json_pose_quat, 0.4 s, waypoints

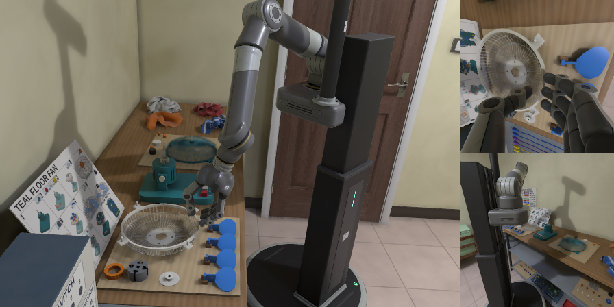R 37 637 112, 26 25 -93, -67 -65 -36, 16, tips 0 -21 176, 30 19 178, 0 19 178, -30 19 178. Base. Camera -748 1331 805, 63 -65 -42, -70 -71 6
{"arm": {"position": [0.037, 0.637, 0.112], "rotation": [0.167, -0.905, 0.384, -0.071], "gripper": 0.016, "thumb": [0.000, -0.021, 0.176], "index": [0.030, 0.019, 0.178], "middle": [0.000, 0.019, 0.178], "ring": [-0.030, 0.019, 0.178]}, "base": [0.000, 0.000, 0.000]}

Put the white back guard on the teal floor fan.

{"arm": {"position": [0.034, 0.635, 0.062], "rotation": [0.167, -0.907, 0.381, -0.070], "thumb": [0.000, -0.021, 0.175], "index": [0.030, 0.018, 0.178], "middle": [0.000, 0.018, 0.178], "ring": [-0.030, 0.018, 0.178]}}
